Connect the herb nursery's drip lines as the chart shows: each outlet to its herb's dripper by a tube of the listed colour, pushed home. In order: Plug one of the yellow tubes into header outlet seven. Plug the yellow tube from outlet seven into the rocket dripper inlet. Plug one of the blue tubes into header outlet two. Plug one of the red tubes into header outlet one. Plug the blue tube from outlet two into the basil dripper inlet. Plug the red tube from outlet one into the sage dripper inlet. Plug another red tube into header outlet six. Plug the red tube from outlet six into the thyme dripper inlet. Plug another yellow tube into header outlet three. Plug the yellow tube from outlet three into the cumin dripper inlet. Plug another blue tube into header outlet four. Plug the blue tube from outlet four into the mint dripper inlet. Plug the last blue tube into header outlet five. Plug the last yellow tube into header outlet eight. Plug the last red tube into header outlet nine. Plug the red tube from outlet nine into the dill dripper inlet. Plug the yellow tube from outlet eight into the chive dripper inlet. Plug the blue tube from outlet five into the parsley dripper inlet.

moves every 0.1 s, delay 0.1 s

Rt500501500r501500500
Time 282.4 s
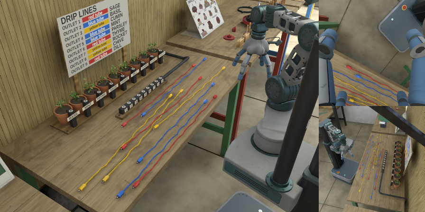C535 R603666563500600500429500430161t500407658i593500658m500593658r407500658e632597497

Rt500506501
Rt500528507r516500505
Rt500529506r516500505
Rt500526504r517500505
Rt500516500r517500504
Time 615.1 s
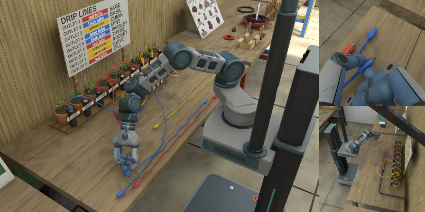C535 R462717458492575434428541555004t500471661i483500622m500495644r523500594e516630532

hold
R500499500
hold
hold
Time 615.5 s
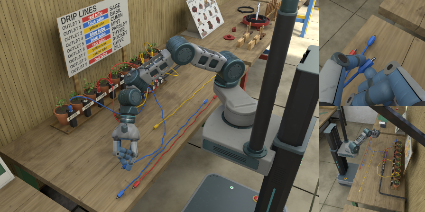C535 R462710458492575434428541555004t500471661i483500622m500495644r523500594e518626532

Rt500519493m500497498
Rt500522491m500495497
Rt500522490m500493495
Rt500521490
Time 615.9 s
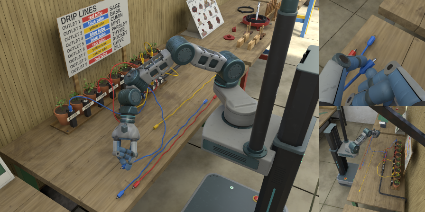C535 R462710458492575434427541555004t500475660i483500623m500498646r523500594e518626533

Rt500521490
Rt500521490
hold
hold
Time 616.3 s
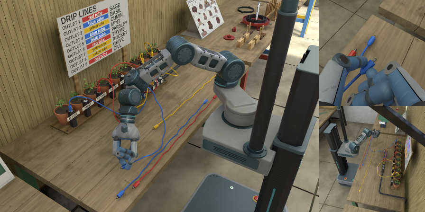C535 R462710458492575434427541555004t500476660i483500623m500498647r523500594e518626533

hold
R500492507505495502500
R501483514511490504500
R502475521516486506500e507483500
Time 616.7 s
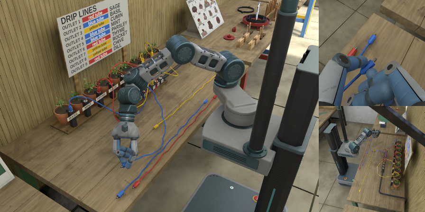C535 R462708460493578437424537554004t500476660i483500623m500498647r523500594e518625533

R503471524519483507500e509482499
R502469527521482507500e508482497
R500471528522481507500e507484495
R498473529522481507500e508488494
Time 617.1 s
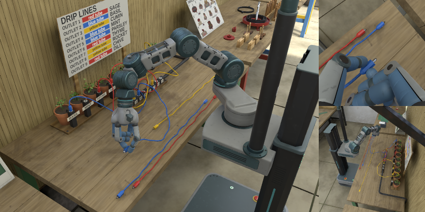C535 R463697471497591459410515541004t500476660i483500623m500499647r523500594e522618533

R496475530522481508500
R493477531523481508500
R491479531523481508500
R490481532522482507500
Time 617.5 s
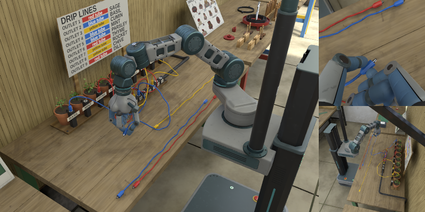C535 R460687484493599487401495516004t500477660i483500623m500499647r523500594e525614530

R489482532522482507500
R489483532523481508500
R489484533524481509500
R488485534524482509500
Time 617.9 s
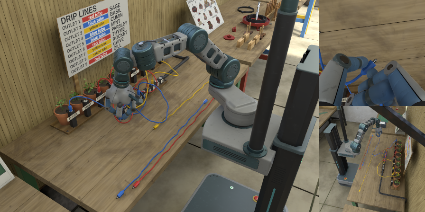C535 R455679499482598512402484486004t500477659i483500623m500500648r523500594e528609524

R486487534524482508500
R484490533524482508500
R483491533524482508500
R481493533523481508500
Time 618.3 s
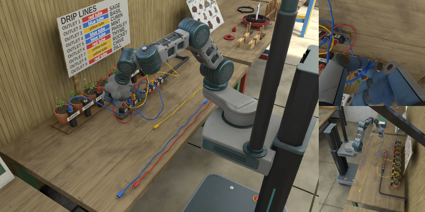C535 R448674513465587535412482456004t500477659i483500623m500500648r523500594e528603520

R479495532523481509500
R477498532523481509500
R474499533522482508500
R468503534520483508500
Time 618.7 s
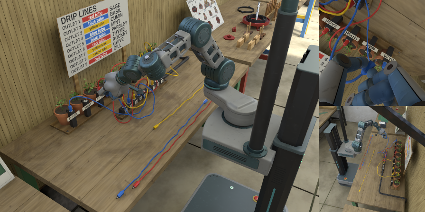C535 R438672527444568547429491430004t500478659i483500623m500500648r523500594e530603522

R464507534518484507500
R461511531514487505500e484517509
R460512527510491504500
R466512522506494504500
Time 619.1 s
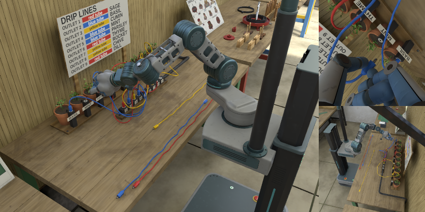C535 R422674540430553549445504417004t500478659i483500623m500501648r523500594e525607525

R473510516505495503500
R485505509
R495502503
hold
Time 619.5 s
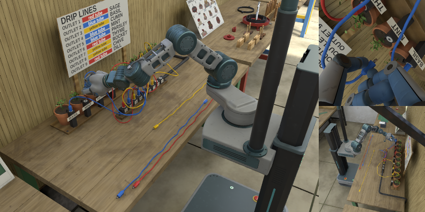C535 R413678546426548548449507414004t500478659i483500623m500501648r523500594e518612527

hold
hold
R495510503
R490519507
R487524509
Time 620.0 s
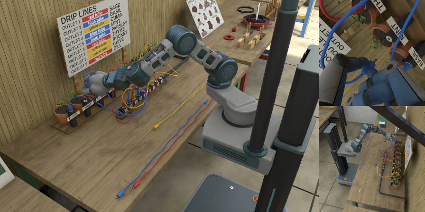C535 R413679546426548548449507414004t500478659i483500623m500501648r523500594e517613527

R489522508
R493513505
hold
hold
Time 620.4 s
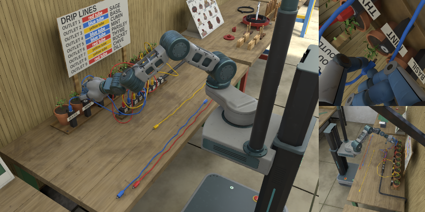C535 R408688550426548548449507414004t500478659i483500623m500501648r523500594e512619527

hold
hold
hold
hold
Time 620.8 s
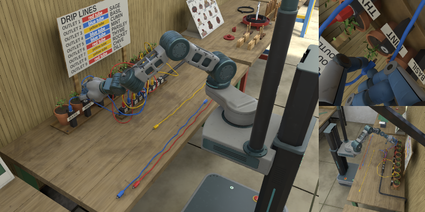C535 R408688549426548548449507414004t500478659i483500623m500501648r523500594e512619527

hold
hold
hold
R501508500501499500500
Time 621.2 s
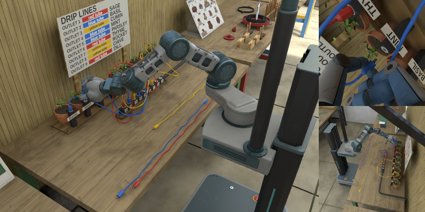C535 R408688549426548548449507414004t500478659i483500623m500501648r523500594e512619527

R502516500502498499500
R502515500
R501509500501500500500
R500505500
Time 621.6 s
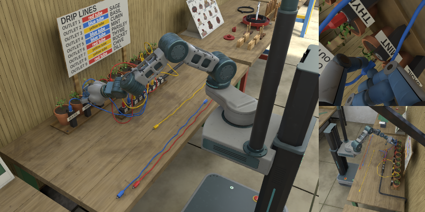C535 R408692550426547547451509413004t500478659i483500623m500501648r523500594e511621527

R500505499
R500504500
R501503500
R500503500
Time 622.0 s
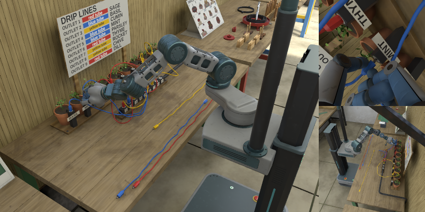C535 R408694549426547548451509414004t500478659i483500623m500501648r523500594e510622526

R500504500
hold
hold
hold
R501498500
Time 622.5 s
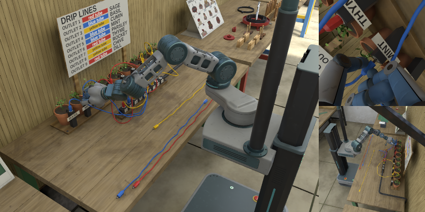C535 R408694549425546548450509414004t500478659i483500623m500501648r523500594e509622526

R501492500
R500486501
R500485501
R500491500
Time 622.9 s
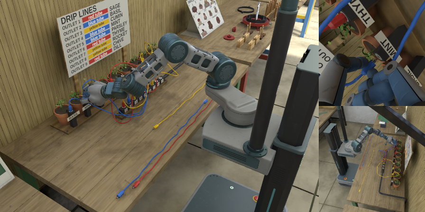C535 R409691549426547548451509414004t500478659i483500623m500501649r523500594e511620527

R500497500
hold
hold
R498505501497501501500
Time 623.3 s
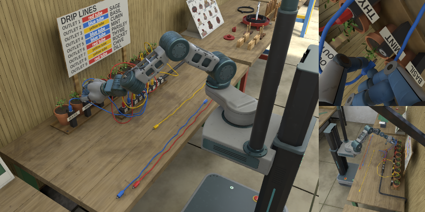C535 R409689549426547548451509414004t500478659i483500623m500501649r523500594e511619527

R497509501495503502500
R498509501
R499507500
R500506500
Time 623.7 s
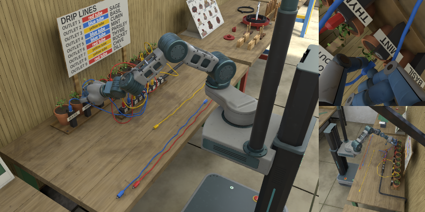C535 R408692550426548547448505415004t500478659i483500623m500501649r523500594e510621527

R500505500
R500504500
R500503501
R500503501
